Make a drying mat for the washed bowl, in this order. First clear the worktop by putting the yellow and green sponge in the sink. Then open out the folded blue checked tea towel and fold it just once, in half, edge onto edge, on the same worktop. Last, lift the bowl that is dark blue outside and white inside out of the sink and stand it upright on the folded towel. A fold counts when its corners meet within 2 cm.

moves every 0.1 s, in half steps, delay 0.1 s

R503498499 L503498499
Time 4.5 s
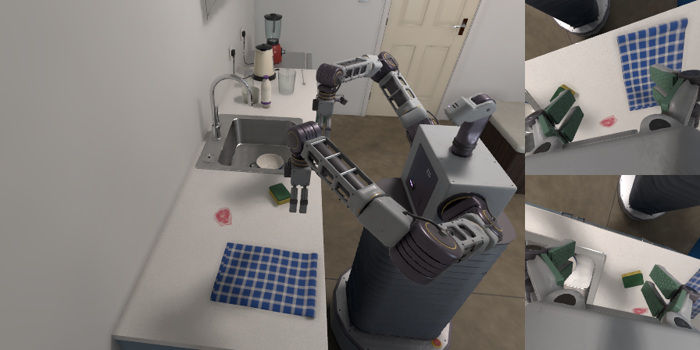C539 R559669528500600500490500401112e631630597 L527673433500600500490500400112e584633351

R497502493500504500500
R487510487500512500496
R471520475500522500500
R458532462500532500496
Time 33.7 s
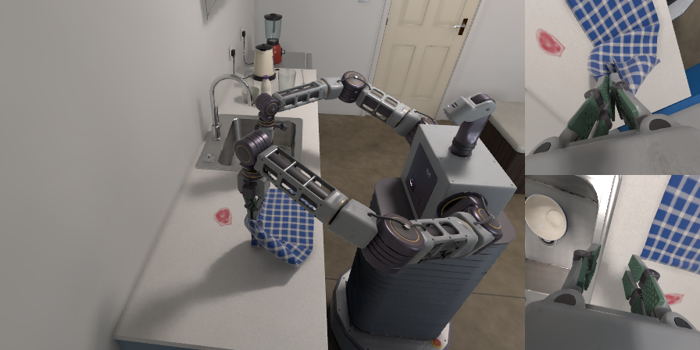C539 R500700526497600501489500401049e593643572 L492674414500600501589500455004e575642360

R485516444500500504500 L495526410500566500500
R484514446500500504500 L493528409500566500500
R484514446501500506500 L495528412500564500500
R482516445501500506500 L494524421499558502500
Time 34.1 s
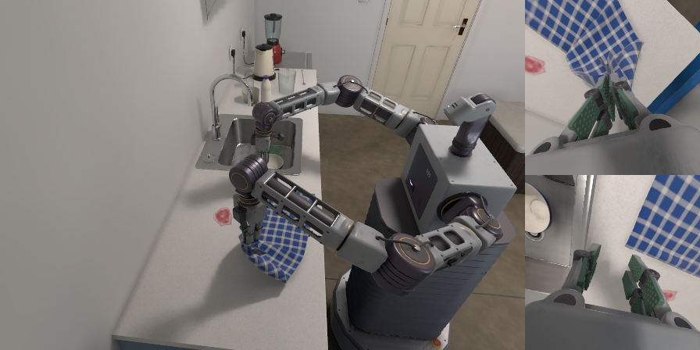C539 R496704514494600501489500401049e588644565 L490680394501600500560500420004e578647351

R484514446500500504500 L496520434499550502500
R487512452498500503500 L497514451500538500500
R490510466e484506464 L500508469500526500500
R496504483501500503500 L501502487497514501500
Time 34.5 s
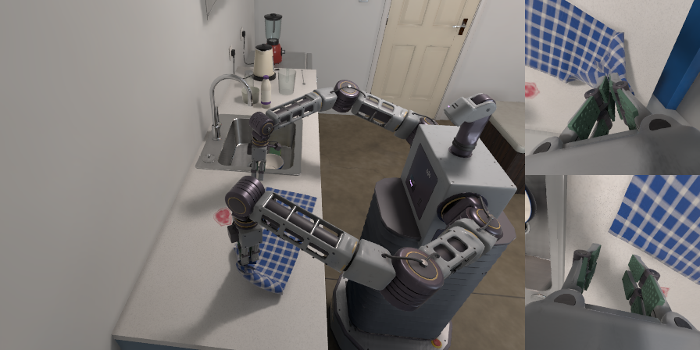C539 R492707503492600501489500401049e584646557 L489685383500600501534500406004e581650346

hold
hold
hold
hold
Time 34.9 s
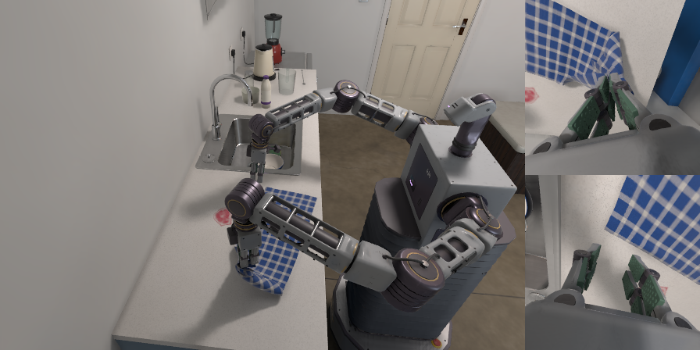C539 R492707503492600501489500401049e584645557 L489685383500600499533499406004e581650346

hold
hold
R505498503 L502496504
R504498505
hold
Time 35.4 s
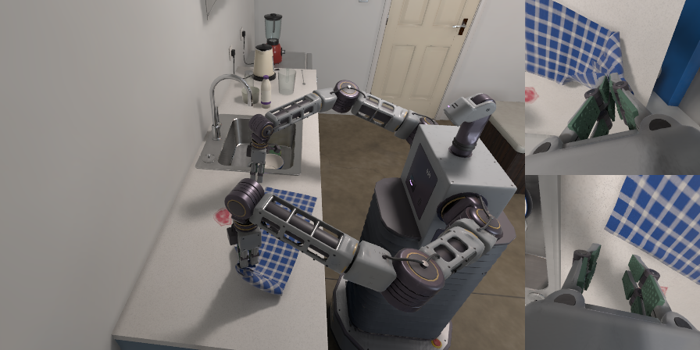C539 R493707503492600501489500401049e584645557 L489685383500600500533499406004e581650346

L502496504
hold
R507502500498502499500 L503496502
R515510495499506497500
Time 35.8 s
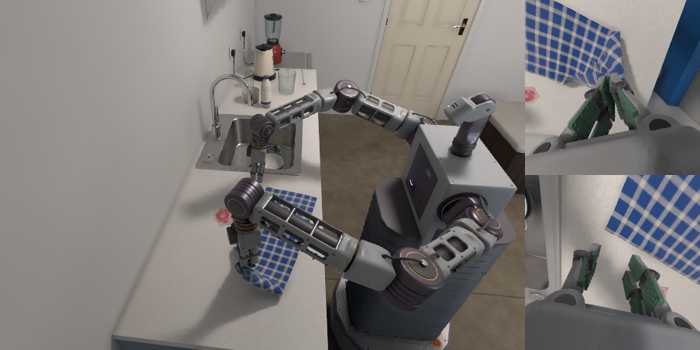C539 R493708503492600501489500401049e584645557 L489685383500600500533499406004e580650346

R527524491498512496500
R537536485497518493500
R542544486498520492500
R541546483498520492500 L503496502500502500500
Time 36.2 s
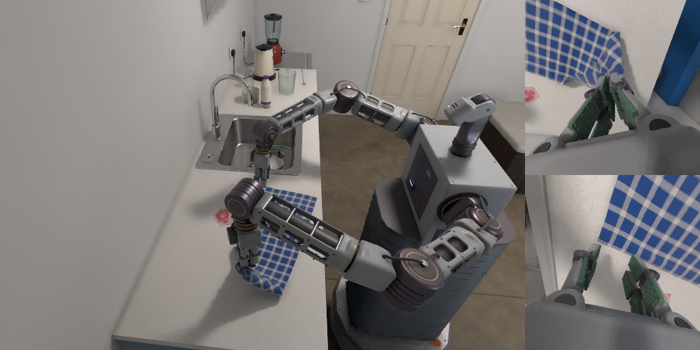C539 R499715500496600500477500403049e584647559 L489685383500600500533500406004e580650346

R533544485497516493500 L503496502
R521540492499510494500
R510534499
R506530501
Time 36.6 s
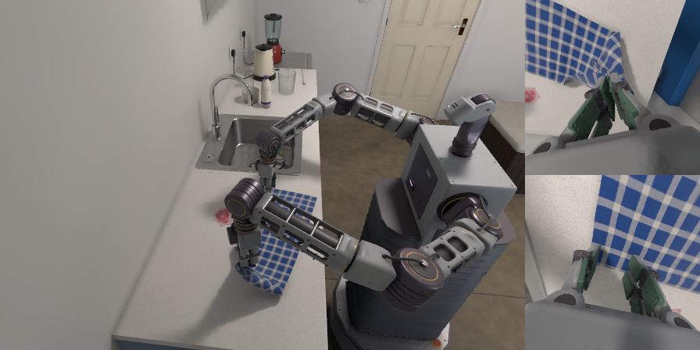C539 R503725498500600500470500405049e583651560 L489685383500600500532500405004e580650346

R503522502
hold
hold
hold
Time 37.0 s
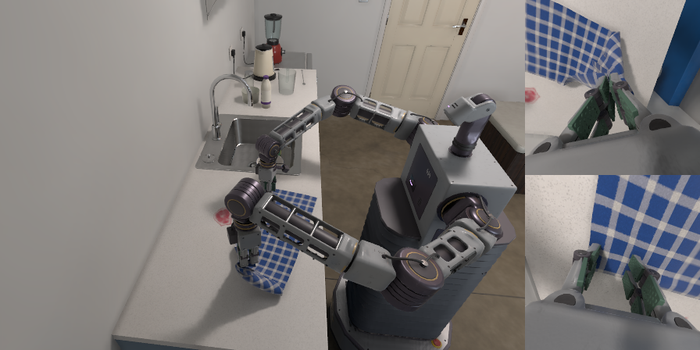C539 R504727498500600500470500405049e583652560 L489685383500600500532500405004e580650346

hold
hold
R503500502
R503502502
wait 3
R503502499500502500490
R501502498500502500490
R502502497499500502490
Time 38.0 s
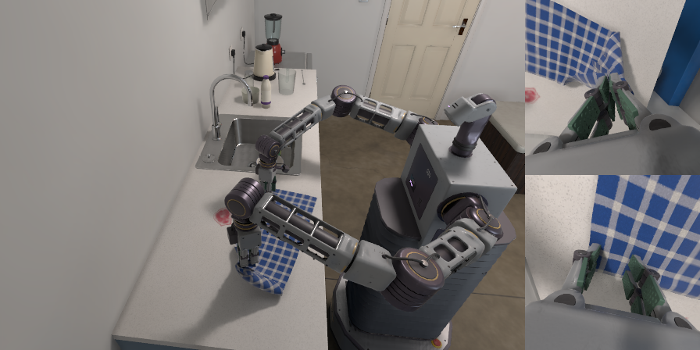C539 R503727498500600500469500405041e583652559 L489685383500600500532500405004e580650346

R500502496499500502490
R500502496498500499490
R500504496498500499490
R500502496500500500490
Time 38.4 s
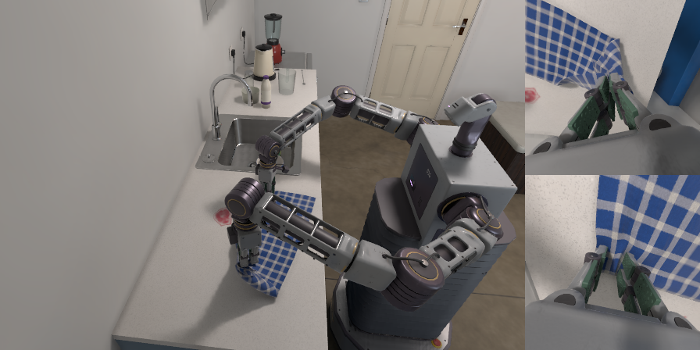C539 R503727497500600500469500405020e582652558 L489685383500600500532500405004e580650346

R502502497500500500490
R502502497500500500491
R502502497499500502495
R501500498
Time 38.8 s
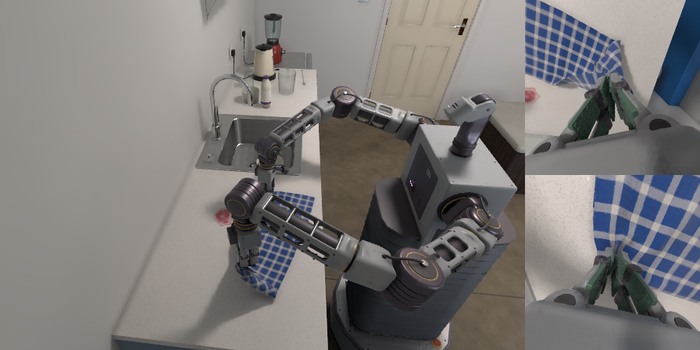C539 R503727496500600500469500405006e582652557 L489685383500600500532500405004e580650346

hold
R502500501
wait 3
R508486502500498500500 L509492501
R515468502500496500500 L515488498500498500500
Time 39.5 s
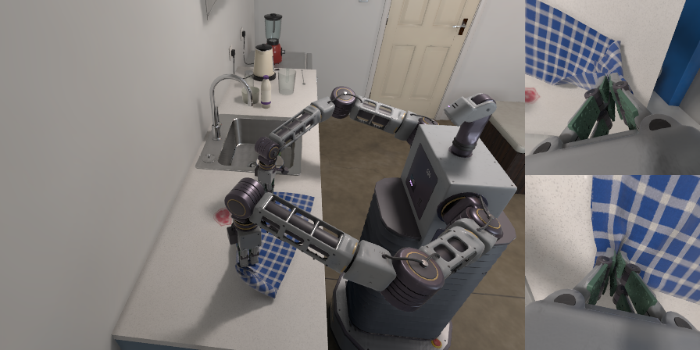C539 R503727495500600500470500405004e582652558 L489685383500600500532500405004e581650346

R526444504500492500500 L526482495502496501500
R535424505500490500500 L536478491500496500500
R540410504500488500500 L540476489500496500500e521492480
R542408505500486500500 L541476490500496500500
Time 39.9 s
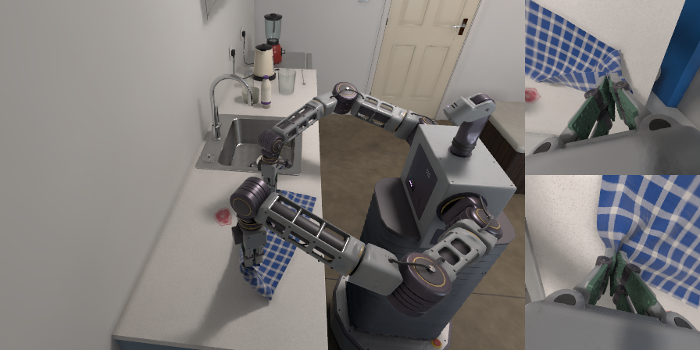C539 R508715496500600500475500403004e586646562 L494682381500600500535500406004e585649341

R542408505500486500500 L541478490500494500500
R543410506500488500500e522464514 L542480488
R552414504498488499500e526464518 L544480490500496500500
R560422502499490497500e526468518 L551480489500496500500
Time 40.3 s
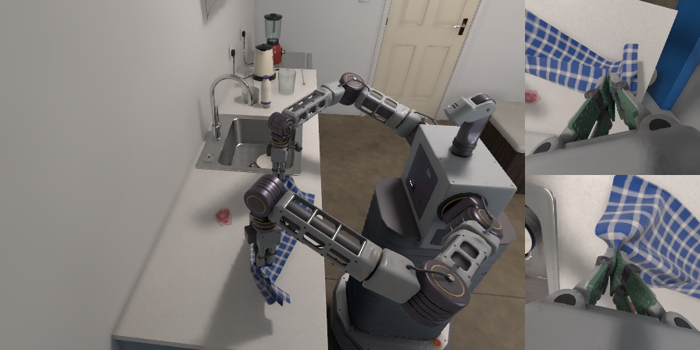C539 R517697496499600500485500401004e592638567 L502678379499600500538500408004e591649335

R567434501501492498500 L567478487
R573448500 L579480485501498498500
R579458502500498500500 L589482485501498498500
R584466500 L591488486
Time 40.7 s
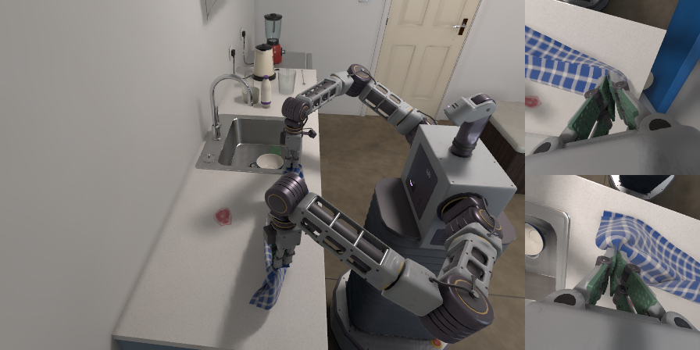C539 R533684496499600500489500401004e599633574 L519674375499600500541501409004e601652327

R585470499e531484526 L591492486
R585472499e532484524 L588492486
R588470498e532486524 L588492486
R584472498e529490522 L586492487
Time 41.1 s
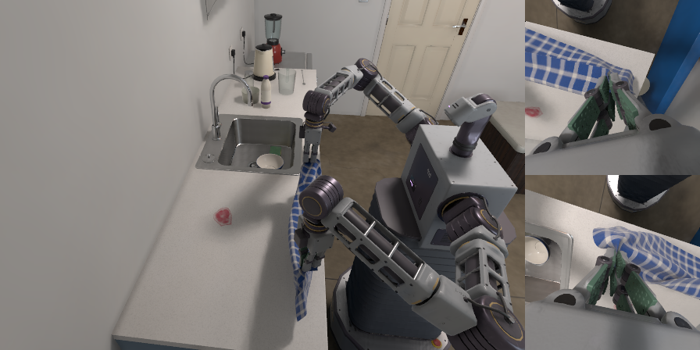C539 R548679496499600500490500401004e607629580 L535673372499600500541501409004e613657319

R568476500e521492515 L572492490
R551484501e514496511 L554494493
R539486501e512496507 L541496495
R537488501 L538496495498500499500e523502493
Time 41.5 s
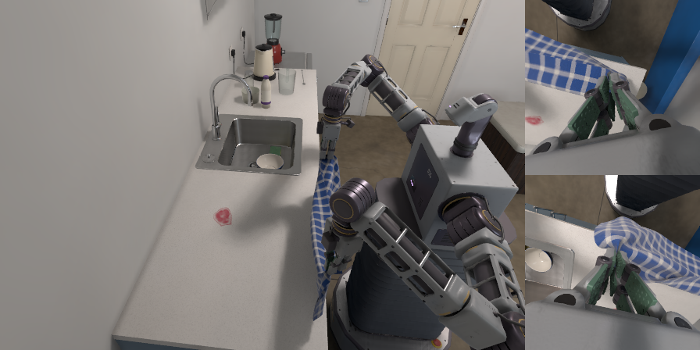C539 R562675495499600500490500401004e611628583 L548673370499600501541501409004e621660315

R533488499 L535494496e526496492
R528488501 L530494497e519494495
R525490501 L525494497e517496496
R521494501 L520496498e511500497
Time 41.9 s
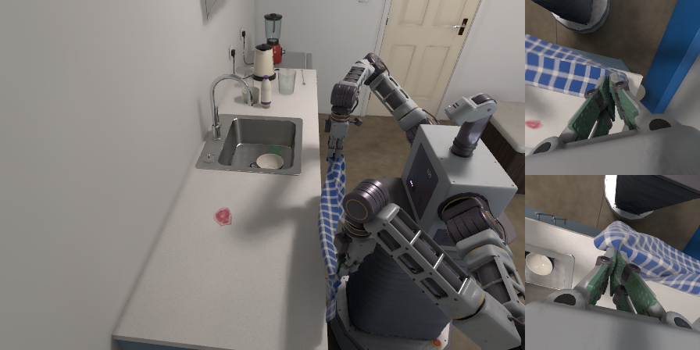C539 R567673495500600500489500401004e614627585 L554673368500600500541500409004e626660313

Le504494500
hold
hold
hold
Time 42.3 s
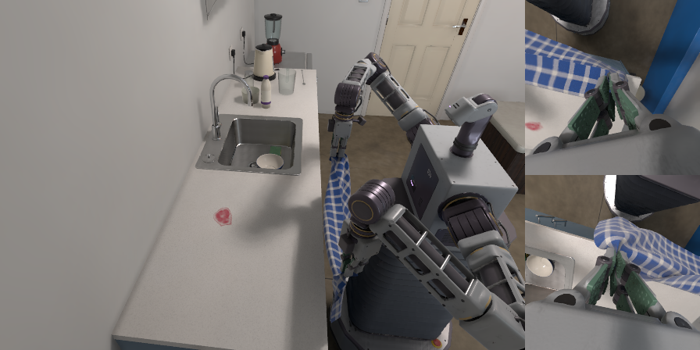C539 R569673495500600500489500401004e614627585 L556672368500600500541500409004e627659313

hold
R503496502
hold
hold
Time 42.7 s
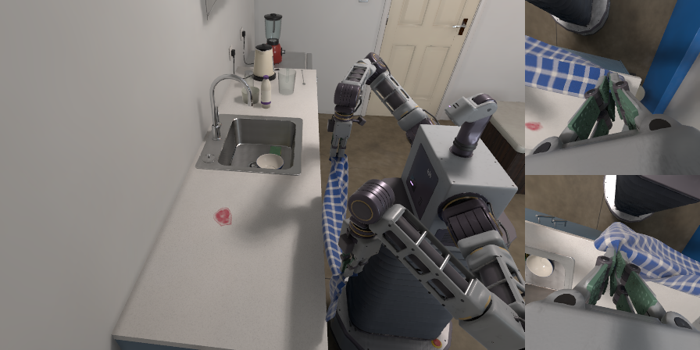C539 R569673495500600500489500401004e614627585 L556672368500600500541500409004e627659313

hold
hold
hold
hold
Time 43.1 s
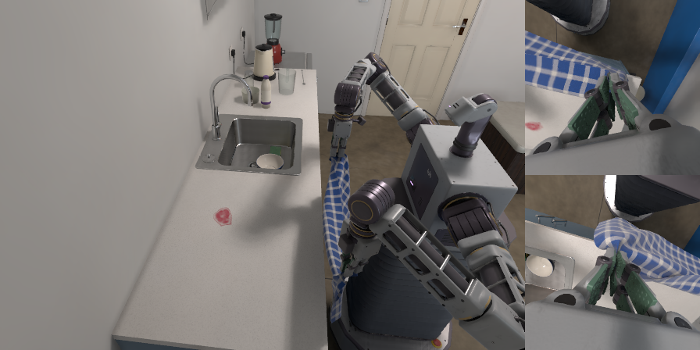C539 R569673495500600500489500401004e614627585 L556672368500600500541500409004e627660313

hold
hold
hold
hold
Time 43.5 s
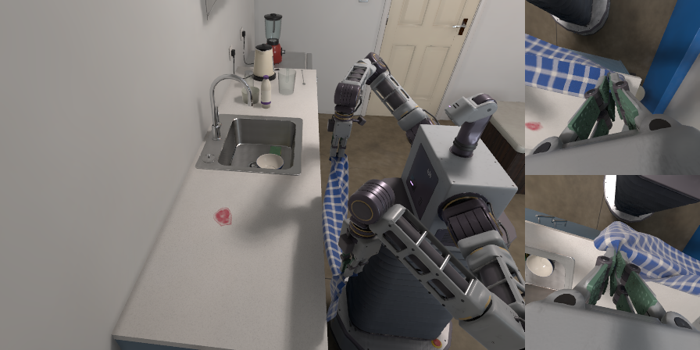C539 R569673495500600500489500401004e614627585 L556672368500600500541500409004e627659313

hold
hold
hold
hold
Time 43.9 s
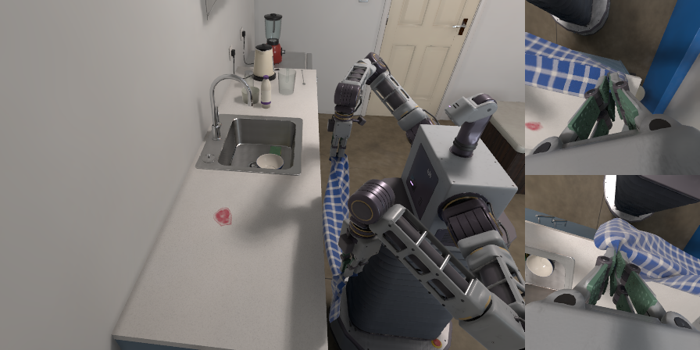C539 R569673495500600500489500401004e614627585 L556672368500600500541500409004e627659313

hold
hold
hold
hold
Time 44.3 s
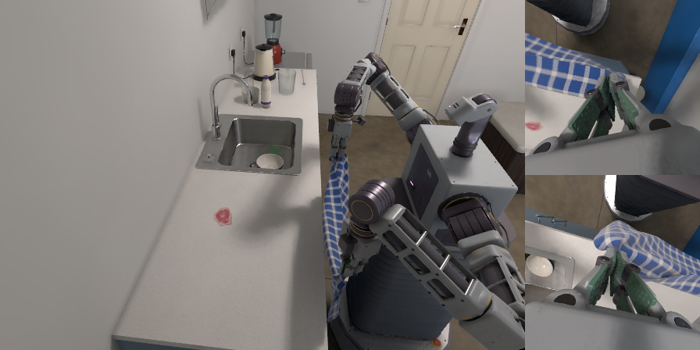C539 R569673495500600500489500401004e614627585 L556672368500600500541500409004e627659313

hold
hold
hold
R488504504 L488504504
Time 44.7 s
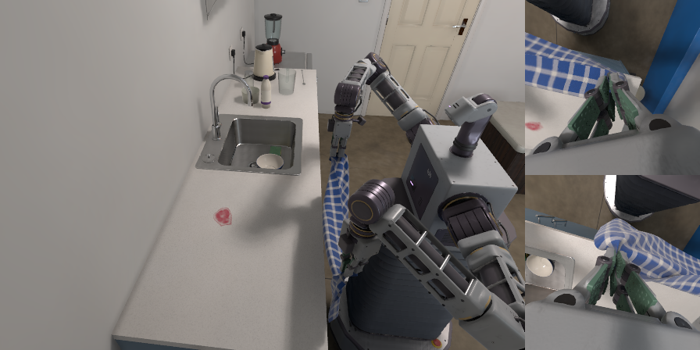C539 R569673495500600500489500401004e614627585 L556672368500600500541500409004e627659313

R471512505 L471512505
R451522507 L451520507
R437528511 L436526508
R430530511e472514485 L429530508
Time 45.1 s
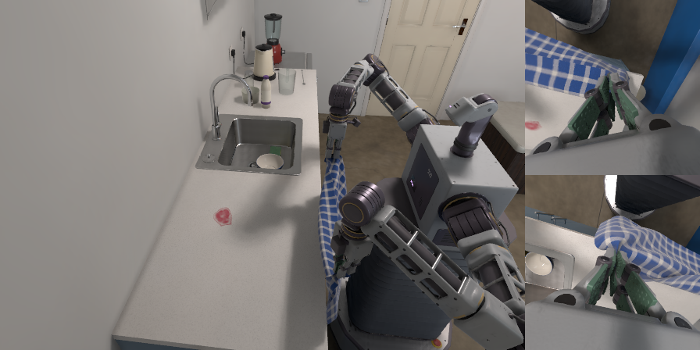C539 R561676496500600500489500401004e610629583 L548676369500600500541500409004e622656315

R430532511e471514482 L428532510
R433534510e470514479 L431534509
R434538509e470516479 L434536509
R434540509 L434538509
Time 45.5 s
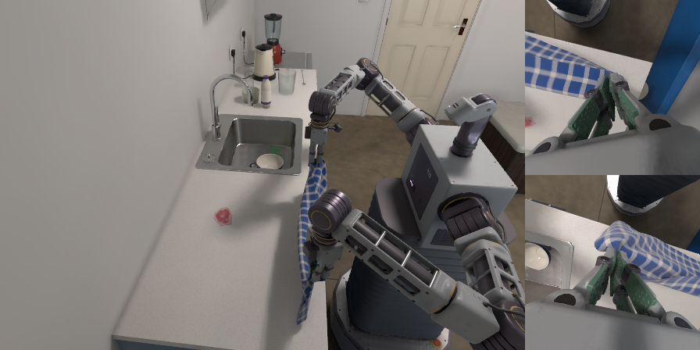C539 R544685497501600500489500401004e604632579 L531685371501600500541500409004e614652319

R435542510 L434542509
R435544510 L434544509
R436546508 L435544510
R436546508 L436544508
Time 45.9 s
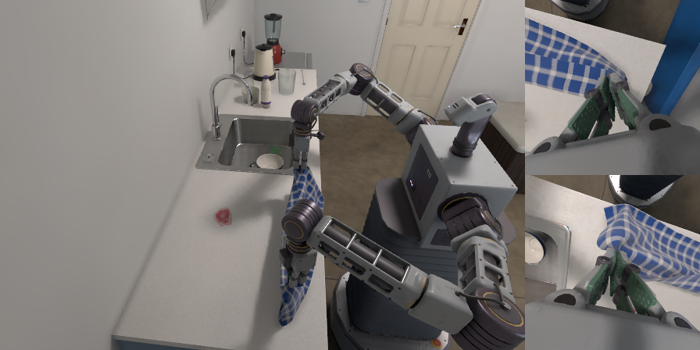C539 R532693499500600500489500401004e597637575 L519693372501600500541499409004e605650325

R438546509e468524471 L436544508e450492535
R438548509e468524468 L436546508e448492539
R439548507e467526466 L438546509
R439550507e466528463 L438548509502500501500
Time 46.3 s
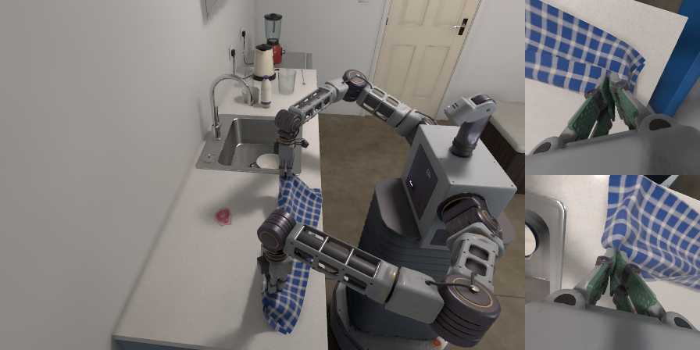C539 R516705500501600500490500401004e591642569 L503705373501600500541499409004e595649332

R441550508 L440548510
R441550508499500502500 L441548508
R441548508 L441548508
R441548508 L439548507
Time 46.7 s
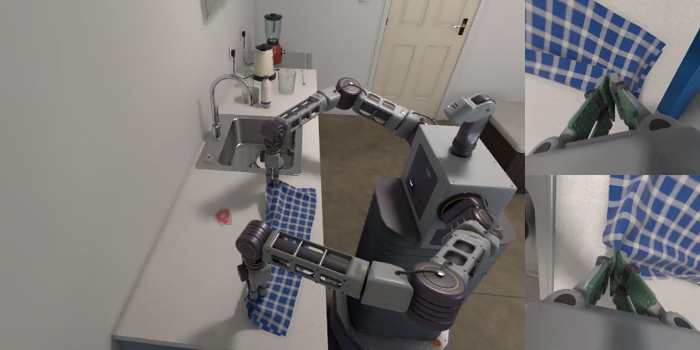C539 R505714501501600500490500401004e585649562 L492714375501600500541500409004e585651340

R444548508 L443546509
R455540505 L453536508
R469526504 L468524506
R485510502 L483510504
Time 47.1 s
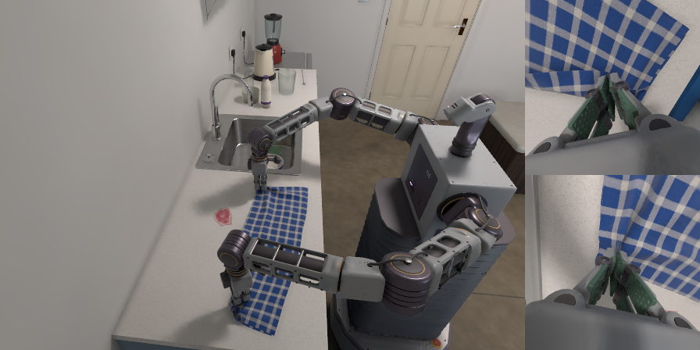C539 R493725503500600500490500401004e580655554 L480724376501600500541500409004e577656349

R496500502500500500500
hold
hold
R502498501499500502500
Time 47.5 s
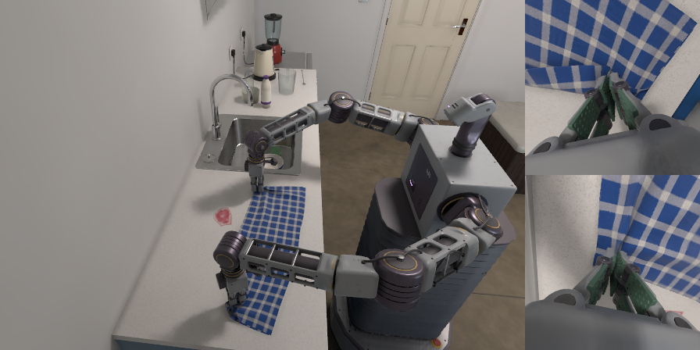C539 R492725503501600500490500401004e580656553 L479725376500600500541500409004e576656350

hold
hold
R503496502
hold
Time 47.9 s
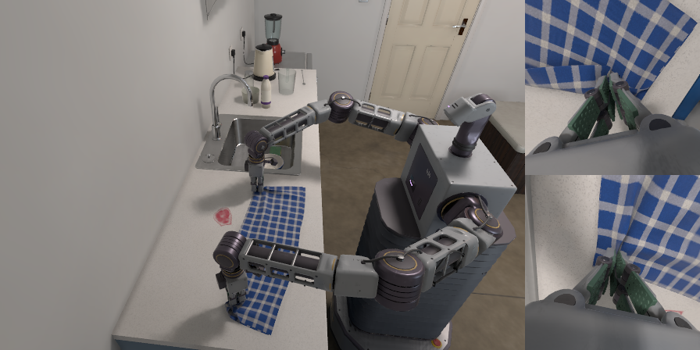C539 R492725503500600500490500401004e580656554 L479725376500600500541500409004e576656350

R503498502500500500504 L504500500500500500510
R502496501 L504498500500500500504
R502492501500500500516 L504494500500500500514
R504486500 L503486502
R505480503500500500513 L503478502499500502514
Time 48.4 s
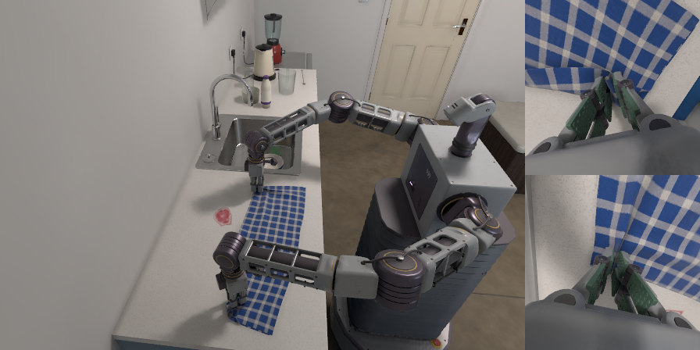C539 R492724503500600500490500401021e580655554 L479724376500600501541500409015e577656350

R503470502 L503468502
R503462502 L504458500500500500503
R512442503500510500500 L507442493500492500500
R523424509500522500503 L512426484500480500500e505472503
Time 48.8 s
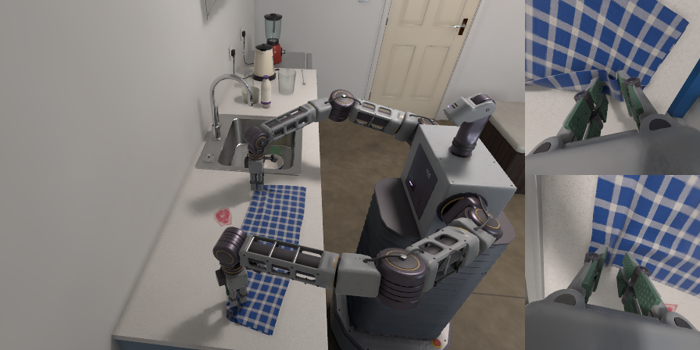C539 R493717503501600500487500401028e581652554 L479717375500600500543500410029e578653349

R539434512500540500500 L517434476500470500500
R555462517500556500500e527468540 L521460470498464499504
R561486519500564500500e529472544 L522486469498460499500
R560494521500568500503 L520494468500458500500
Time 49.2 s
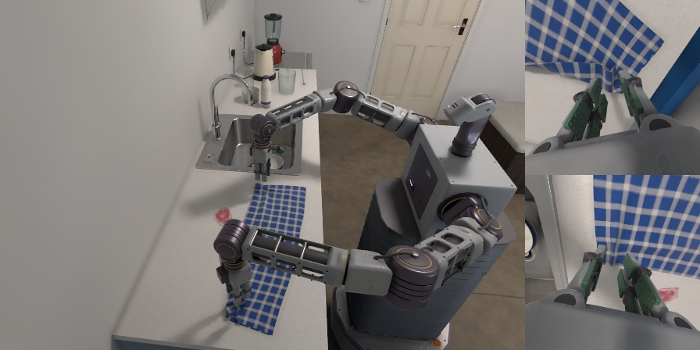C539 R503707506500600500453499412031e587644563 L483708370500600500564500423033e581649346

R561498519500568500500 L522496464500458500500
R564498518501566498500 L524496465500458500504
R563496520501566498500 L525496464500456500500
R563498520498566499504 L523496463500456500500
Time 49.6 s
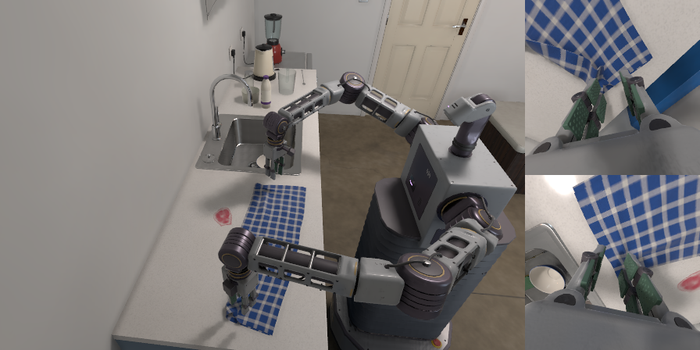C539 R514707509500600500421500439034e594640573 L486708363500600500582500443037e586649340

R561498519498566499500e533484534 L522496464500456500500
R561498519500566500500e533482530 L523498467498458499503
R557498518500562500500e531484526 L523498467498460499500
R551498517501554498500 L521498470500464500500
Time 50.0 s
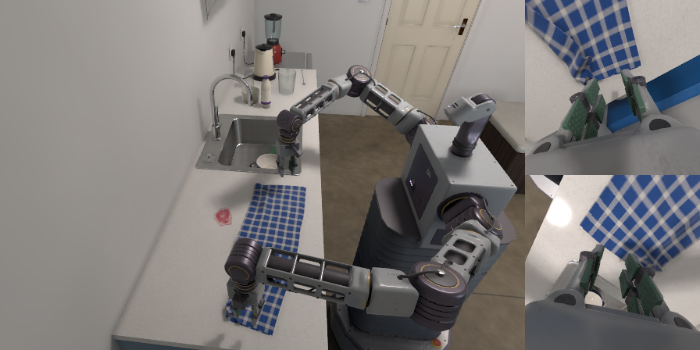C539 R527708513499600500401499487038e603637581 L491708354500600500597500474040e590650335

R538496511499542497500 L515494479499474502500
R527498510498528499503 L510496487499482502500
R516498505500514500500 L506496494500490500500
R507498504500506500500
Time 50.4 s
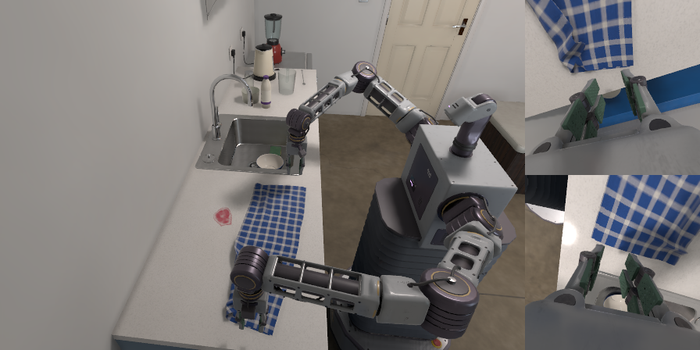C539 R533708515499600500400499510041e607636584 L493708350500600500599500489040e593650333

hold
hold
hold
hold
